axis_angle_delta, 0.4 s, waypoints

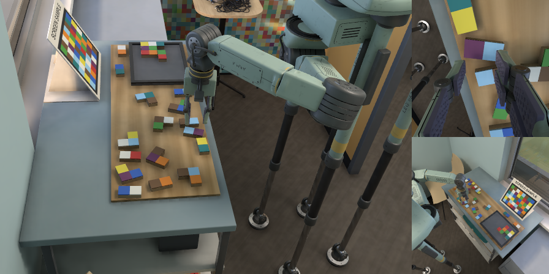R 548 22 69, 0 -1 -100, 92 -39 0, 37. Base. Camera 943 936 879, -32 -68 -66, -93 35 9

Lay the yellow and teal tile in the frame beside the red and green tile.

position: 0.3 7.0 -1.5; rotation: 0.03 0.01 1.00 13.5
